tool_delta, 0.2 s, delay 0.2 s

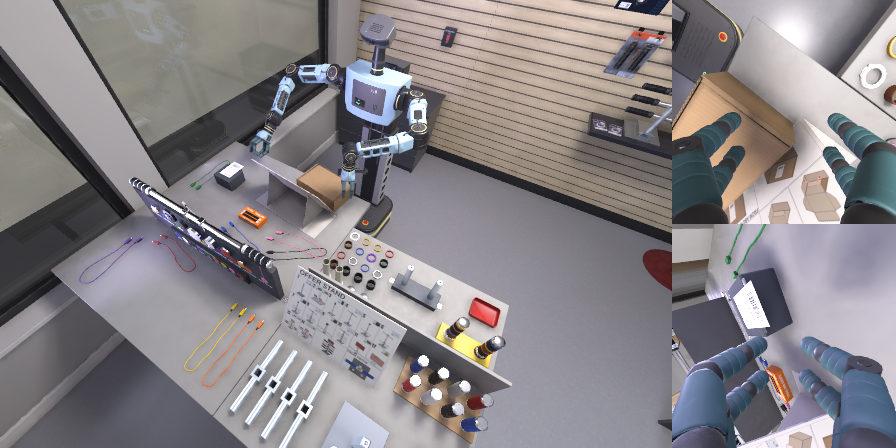R -428 1028 1315, -48 62 -62, 59 75 30, 30, tips 19 -23 131, 19 23 131, -19 23 131, -19 -23 131. L 82 984 996, 0 100 0, 1 0 -100, 80, tips 19 48 131, 19 -48 131, -19 -48 131, -19 48 131. Base. Camera 1930, 2 79 62, 100 -3 0

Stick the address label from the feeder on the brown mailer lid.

R554471520524486463500t500500500i500500500m500500500r500500500 L500500500500500500501t500500500i500500500m500500500r500500500 B500500500
